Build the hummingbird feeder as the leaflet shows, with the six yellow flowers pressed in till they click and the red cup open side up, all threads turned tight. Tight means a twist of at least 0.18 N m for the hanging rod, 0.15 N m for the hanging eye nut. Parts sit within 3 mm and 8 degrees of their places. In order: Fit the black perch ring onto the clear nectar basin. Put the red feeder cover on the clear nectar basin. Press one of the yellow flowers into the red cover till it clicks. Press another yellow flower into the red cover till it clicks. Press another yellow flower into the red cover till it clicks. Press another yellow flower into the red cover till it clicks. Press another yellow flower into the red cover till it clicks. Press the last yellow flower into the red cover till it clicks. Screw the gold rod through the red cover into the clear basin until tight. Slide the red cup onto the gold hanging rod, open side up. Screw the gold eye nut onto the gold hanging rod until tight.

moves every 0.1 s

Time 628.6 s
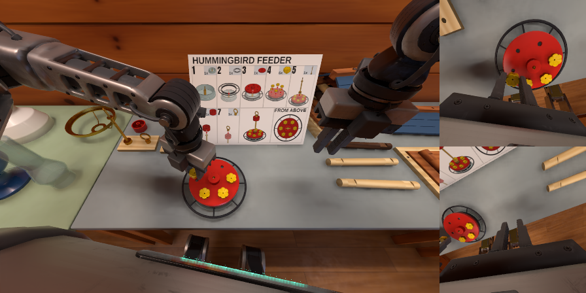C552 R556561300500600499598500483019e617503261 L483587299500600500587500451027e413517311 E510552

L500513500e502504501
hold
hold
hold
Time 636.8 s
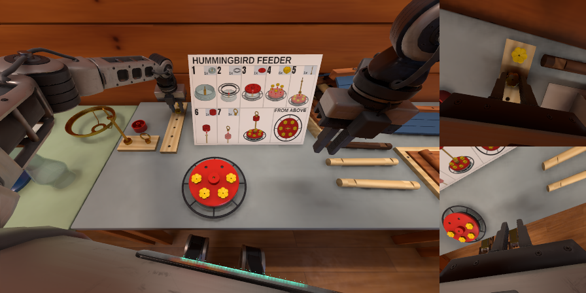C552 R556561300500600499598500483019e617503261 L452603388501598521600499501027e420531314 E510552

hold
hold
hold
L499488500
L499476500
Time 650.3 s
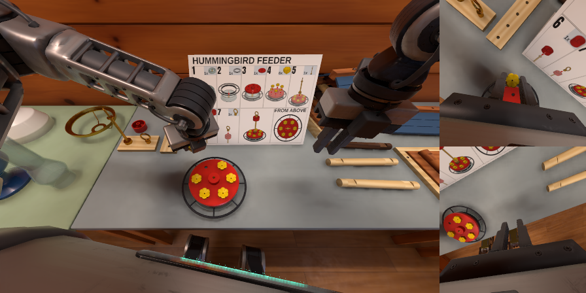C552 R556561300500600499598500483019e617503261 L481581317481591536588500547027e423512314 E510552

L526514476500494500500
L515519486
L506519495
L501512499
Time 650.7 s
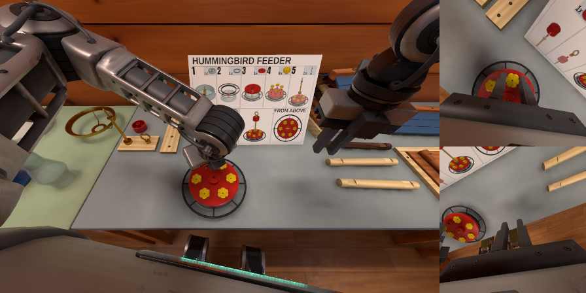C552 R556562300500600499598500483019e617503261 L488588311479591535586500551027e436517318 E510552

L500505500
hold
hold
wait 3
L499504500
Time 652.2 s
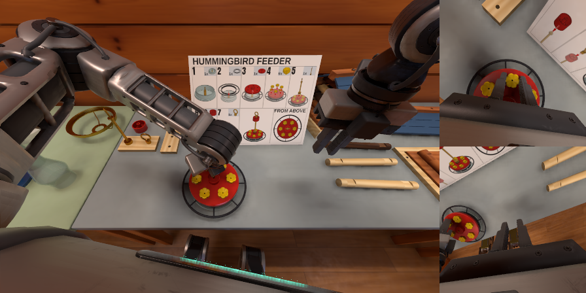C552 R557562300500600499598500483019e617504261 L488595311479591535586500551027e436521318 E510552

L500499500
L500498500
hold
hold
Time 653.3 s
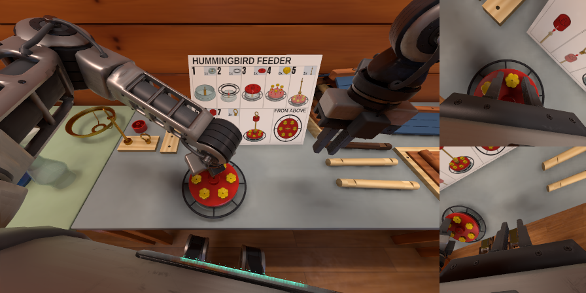C552 R557561300500600499598500483019e617503261 L488594311479591535586500551039e436521318 E510552

R489505500501499506481 L502491497
R477511500501497512500 L504480494
R465517500502496519500 L501470495500500499500
R456520500502495524500 L492467500499501499500
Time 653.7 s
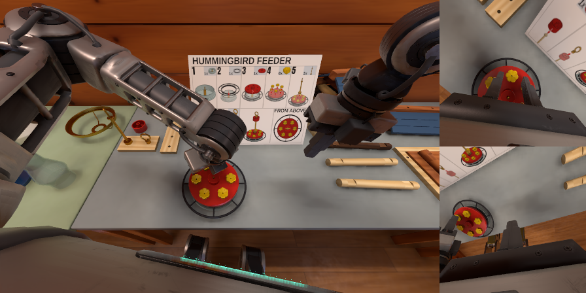C552 R550565300488599500598511485000e618508262 L489588309479591535586500551039e436516318 E510552

R450522500502494526500 L477472509496503499500
R448522500503494527500e500526507 L463479516494505498500
R448521499503494528500e499527507 L455484519493506498500
R450520499503494528500 L454486519493506498500
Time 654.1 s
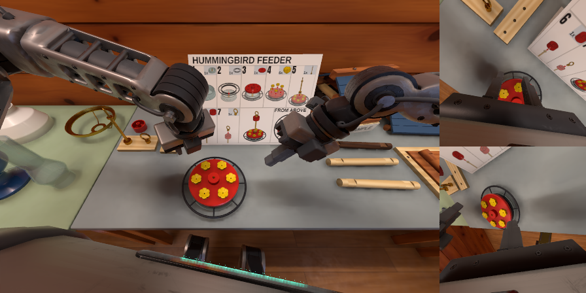C552 R526575300448585501585552496000e618518265 L475576315484594529589501545039e414511310 E510552

R456519500502495525500 L455487519493506498500
R464519500502497520500 L454487520494506498500
R472520499501498512500 L453487520494506498500
R480521499 L453486520494506498500
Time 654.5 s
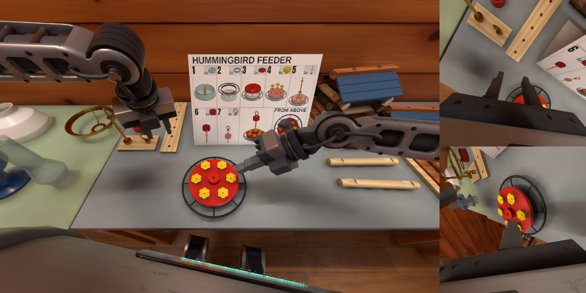C552 R512582299427568499568573501000e615531269 L458571322490597522592501538039e391514294 E510552

R486519500 L454487519493506498500e472504466
R490516500 L454487519493506498500
R495513500 L454486519493506498500
R499510500 L454486519494507498500
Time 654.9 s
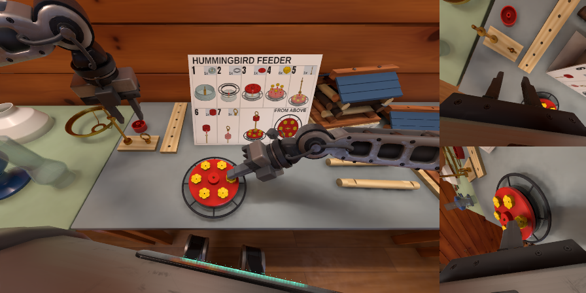C552 R506590299425567499567575502000e611535273 L438565330495599512595501530039e381516281 E510552

R500508500 L454487519494507498500
R500508500 L455489519494506498500
L459499517494505499500
L467511514495505499500
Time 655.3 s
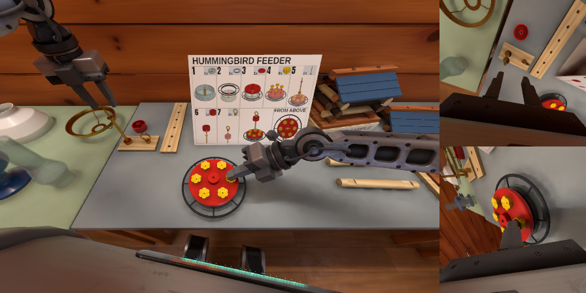C552 R506591300425566499566575502000e611537273 L416560339500600502598500521039e379518278 E510552

L481518509
L493519504499501500500
L499513501
hold
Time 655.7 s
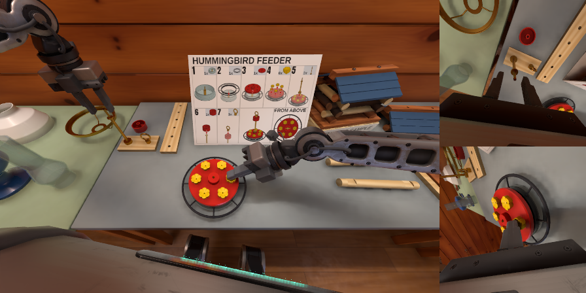C552 R506591300425566499566575502000e611537273 L411567341501600500598499518039e378519277 E510552

hold
hold
hold
L500500501
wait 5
L500501502
hold
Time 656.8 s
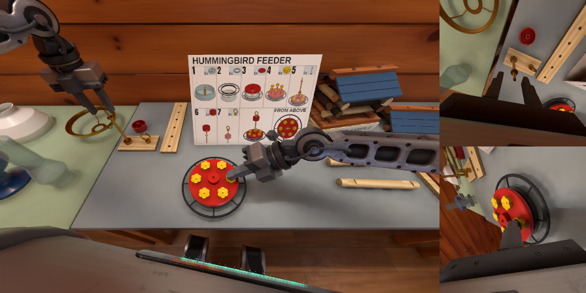C552 R506591300425566499566575502000e611537273 L411567341501600500598499518039e378519278 E510552

hold
hold
L501509502
L503517503500500501500
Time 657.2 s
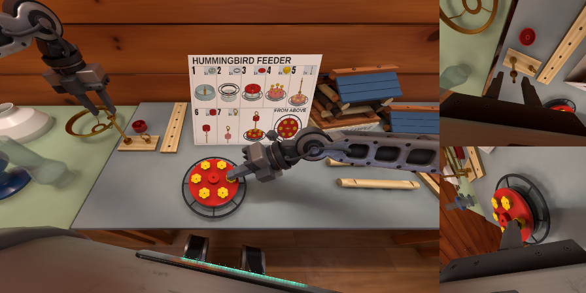C552 R506591300425566499566575502000e611537273 L412570342500600500598500518039e379519278 E510552

L502520503
L501518502
L500511501
hold
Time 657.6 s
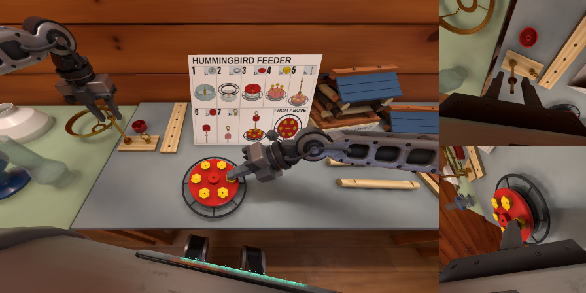C552 R506591300425566499566575502000e611537273 L412575342500600500598500518039e379521279 E510552

hold
L500501500500500500461
hold
hold
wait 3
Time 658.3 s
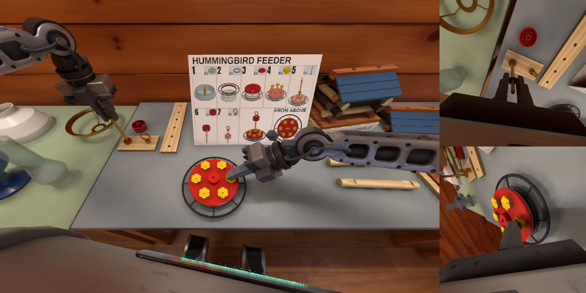C552 R506591300425566499566575502000e611537273 L412575342500600500598500518017e379521278 E510552

L499489501e500495499
L500477501e501490500
L505464499e502489502
L511459495500497500500
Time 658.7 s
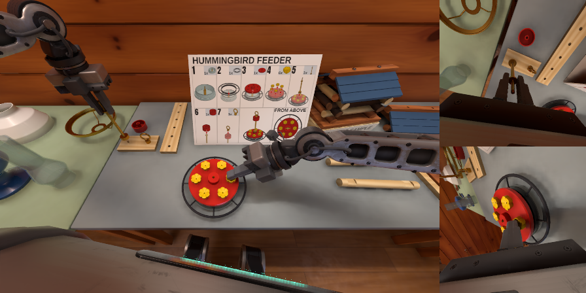C552 R506591300425566499566575502000e611536273 L413567342500600500598500518017e379518279 E510552

L523464489500484500500
L534475484500469500500
L544487479500462500500
L549495476500460499500
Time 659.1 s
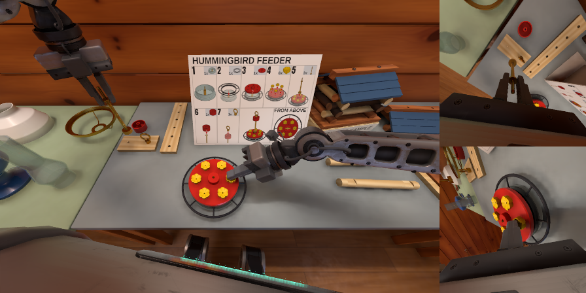C552 R506591300425566499566575502000e611537273 L424555336499600501589500546017e381514281 E510552

L550500475499459499500
L551501475499459499500e513489517
L551501475500460500500e516485519
L551500474500460500500e520483521
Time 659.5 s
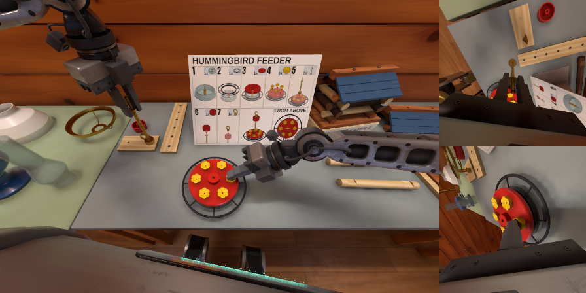C552 R506591300425566499566575502000e611537273 L448555324499600500541500591017e387510288 E510552

L551500474500459499500e525482523
L551500475500459499500e530480524
L551501475500459499500
L551501475500459499500
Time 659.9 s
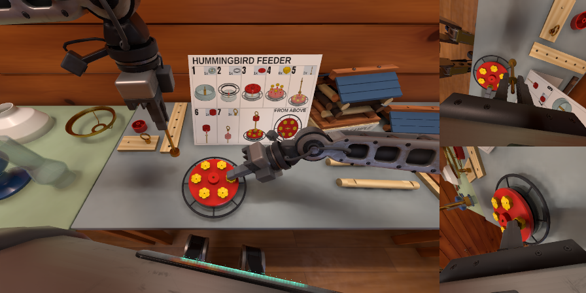C552 R506591300424566499566576502000e611537273 L470555313499600500483499599017e399501299 E510552

L549501476499461499500
L545502479499464500500
L531508486500475500500e533486511
L516513493500487499500
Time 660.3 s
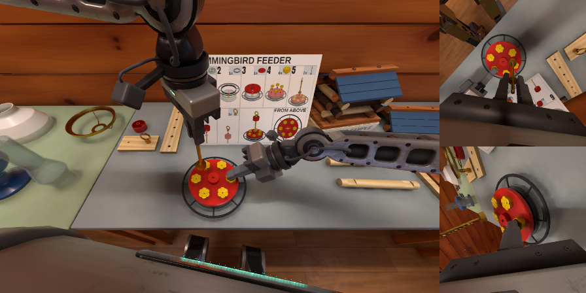C552 R505591300424565499565576502000e611537273 L488557303499600500439499579017e416494306 E510552

L505510498500495499500
L502504500
hold
hold
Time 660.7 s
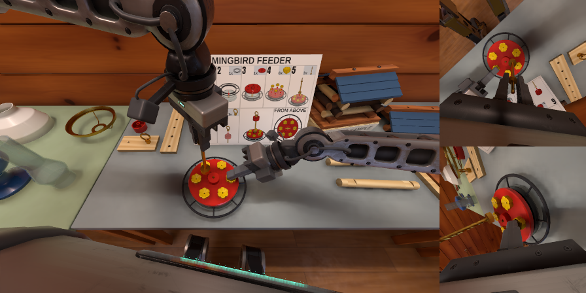C552 R506591300425566499566575502000e611537273 L489559303500600500435500576017e418494307 E510552

hold
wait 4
L506502497
L513504493
L514505492
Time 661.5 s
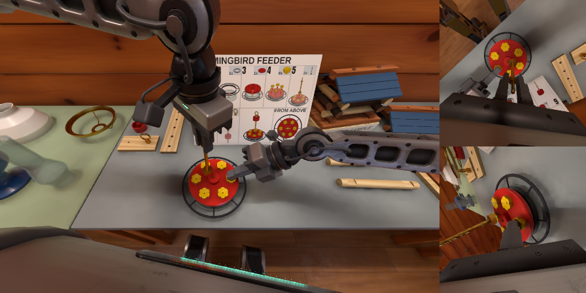C552 R506591300425566499566575502000e611537273 L491560302500600500435500576017e421494308 E510552

L510506494
L504507497
L501507500
L500504501
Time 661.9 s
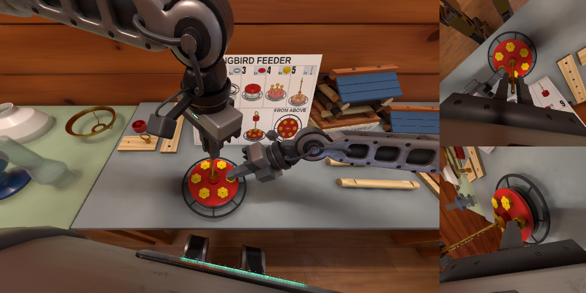C552 R506591300424566499565576502000e611537273 L495563299500600500436500576017e425494309 E510552

hold
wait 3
L499502502
L499501502500503500500
L499501502500523500500
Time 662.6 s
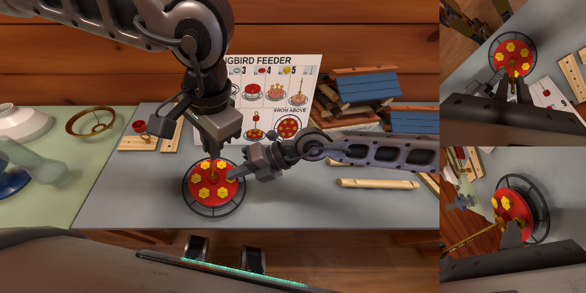C552 R506591300424565499565576502000e611537273 L495563299500600500440500580017e425494310 E510552

L499501502500544500500
L499501502500555500500e499510504
L500501502500557500500
L500501502500557500500
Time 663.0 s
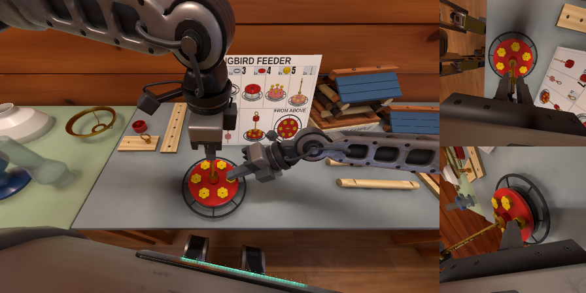C552 R506591300424566499565576502000e611537273 L495563299500600500514500599017e424499311 E510552

L499501502500557500500
L499501502500557500500e499511503
L500501501500557500500
L499501501500557500500
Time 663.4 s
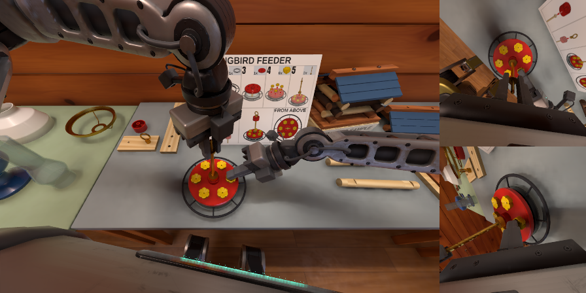C552 R506591300424565499565576502000e611537273 L495563299500600500577500564017e424504313 E510552

L499501501500556500500e500508502
L499501501500556500500
L499501501500557500500
L499501501500557500500
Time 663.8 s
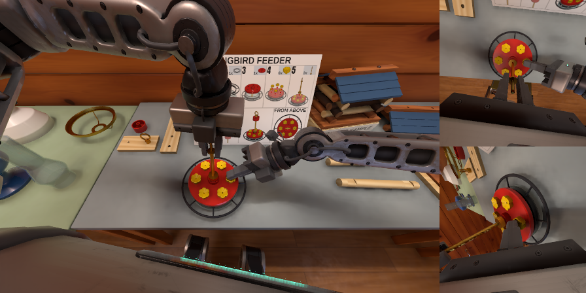C552 R505591300424565499565576502000e611537273 L495563299500600500597500476017e424508314 E510552

L499501501500557500500e501506501
L499501501500557500500
L499501501500556500500
L499501501500556500500
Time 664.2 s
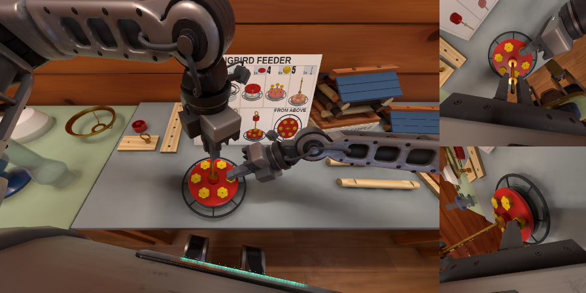C552 R505591300424565499565576502000e611537273 L495563299500600500548500412017e424511315 E510552

L499501501500553501500
L499499501500534501500
L499498502500513500500
L499497502
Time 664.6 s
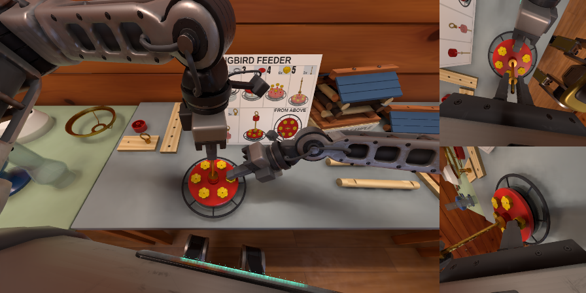C552 R505591300424565499565576502000e611537273 L495563299500600500508500400017e425514315 E510552

hold
hold
L499499502
L499501502500499501511
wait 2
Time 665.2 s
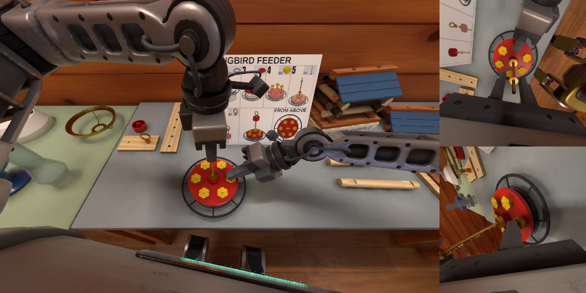C552 R506591300424565499565576502000e611537273 L495563299499600500509500400028e425514315 E510552

hold
L501500500500496500500e499496500
L501500500500478500500e499493499
L500500500500458500500
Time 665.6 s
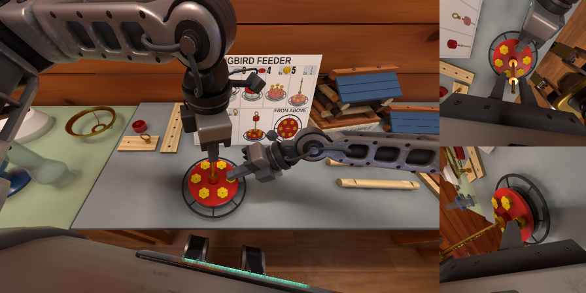C552 R506591300424565499565576502000e611536273 L495563299499600500530500405028e425512315 E510552

L500501501500448500500
L500500501500446500500
L500500501500445500500e498490498
L500500501500445500500
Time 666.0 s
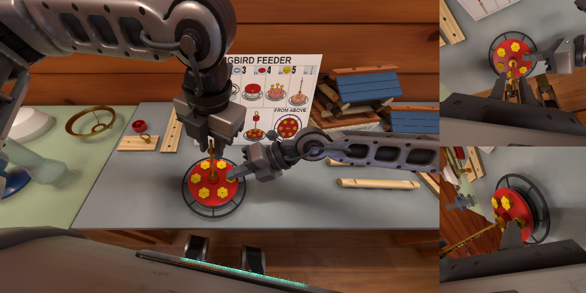C552 R506591300424565499565576502000e611537273 L495563300500600500589500455028e424510314 E510552

L500500501500446500500
L500501500500446500500e499492498
L500500500500445500500
L500500500500445500500
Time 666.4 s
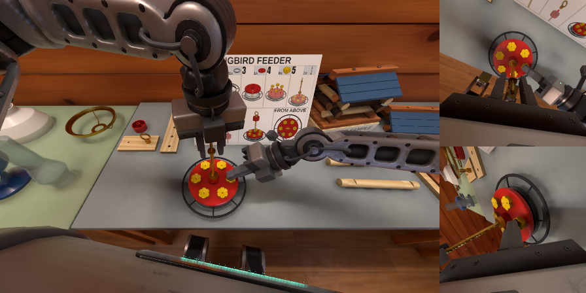C552 R506591300424565499565576502000e611537273 L495563299499600500597501524028e424506314 E510552

L500500501500446500500e499490497
L500501501500446500500
L500500501500445500500
L500501501500445500500e500488496
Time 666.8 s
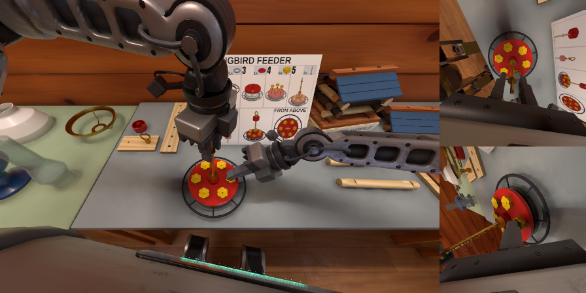C552 R506591300424565499565576502000e611537273 L495563299500600500550501586028e424502312 E510552

L500500501500446500500
L500500500500446500500
L500500500500446500500
L500500501500446500500e501487495
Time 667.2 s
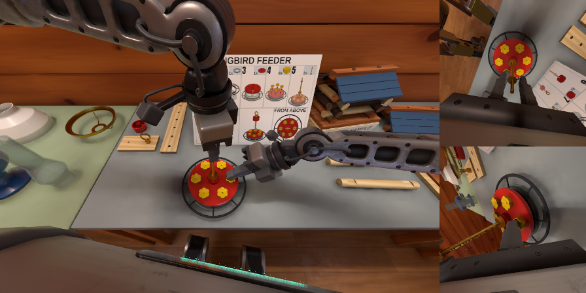C552 R506591300424565499565576502000e611537273 L495563299500600500464500593028e424497311 E510552

L500501501500445500500
L500500501500445500500
L500500500500446500500
L499500501500446500500e503486493
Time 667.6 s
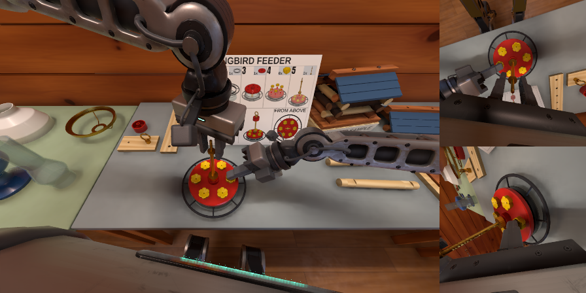C552 R506591300424565499565576502000e611537273 L495563299500600500408500539028e425492309 E510552

L500501501500445500500
L500500501500445500500
L500500500500446500500
L500500500500446501500
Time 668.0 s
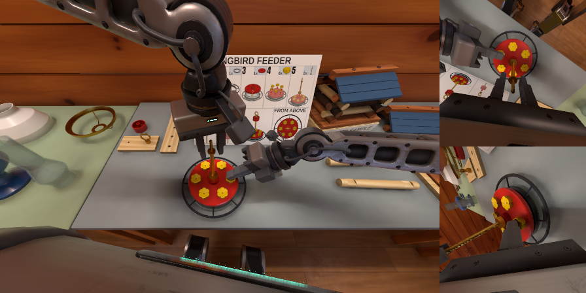C552 R506591300424565499565576502000e611537273 L495563299500600500408500461028e426487306 E510552

L500501501500446500500e506484491
L500500501500449500500
L500500501500468500500
L500500501500488500500
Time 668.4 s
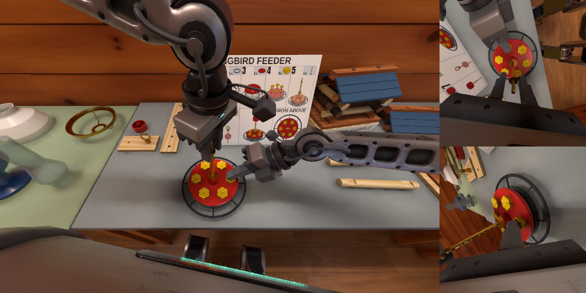C552 R505591300424565499565576502000e611537273 L495563299500600500445500416028e428481302 E510552

hold
hold
L500500501499500500472
hold
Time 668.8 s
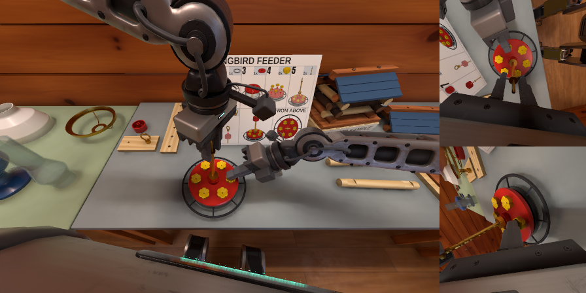C552 R506591300424565499565576502000e611537273 L495563299500600499446499416017e428481302 E510552

L500501501500500500500
hold
L500501501500504500500
L500501501500523500500
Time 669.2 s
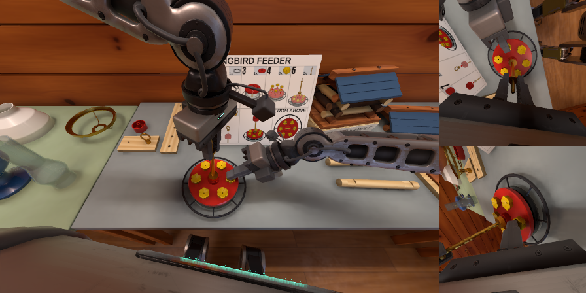C552 R506591300424565499565576502000e611537273 L495563299500600500441499419017e428481303 E510552

L500501501500543500500
L500501501500553500500
L500501501500555499500
L500501501500556499500e496513506
